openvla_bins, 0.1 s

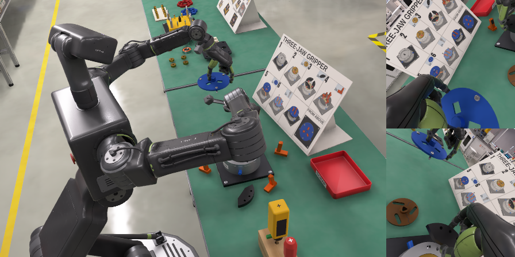R 180 -4 1387, 12 77 63, 37 -63 69, 19, tips 15 23 124, 15 71 125, 7 44 64, -10 41 57, -21 41 52. L 110 -201 1578, -4 76 65, -99 -13 9, 48, tips 15 -4 125, 15 -90 126, 6 -45 63, -10 -43 56, -22 -42 51. Base. Camera 1003, -12 -77 -63

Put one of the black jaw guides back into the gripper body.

128 135 126 127 125 126 11 128 128 128 128 128 128 128 128 128 128 128 128 128 128 128 128 128 128 128 128 128 89 128 128 128 128 128 128 128 128 128 128 128 128 128 128 128 128 128 128
